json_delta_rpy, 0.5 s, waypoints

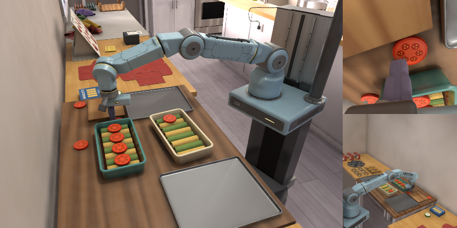R 739 -222 33, 3 7 -100, -87 49 1, 0. Camera 1093 632 616, -51 -67 -54, -79 61 0

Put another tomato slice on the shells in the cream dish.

{"arm": {"position": {"x": 3.1, "y": -16.2, "z": 20.8}, "rotation": {"roll": -0.5, "pitch": -0.1, "yaw": -14.2}, "grip": 0.87}}
